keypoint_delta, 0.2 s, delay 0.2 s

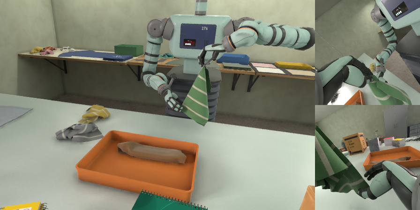R 126 354 883, 80 50 -33, -37 0 -93, 33, tips 12 17 104, 18 62 105, 4 63 105. L 209 158 885, -23 94 24, 88 31 -36, 0, tips 11 -37 103, 17 -46 105, 6 -48 105. Base. Camera 470, 1 37 93, 100 -3 0

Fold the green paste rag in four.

R509505498t500500500i500499500m500499500 L500500500t506470481i499522488m499511495 B500500500
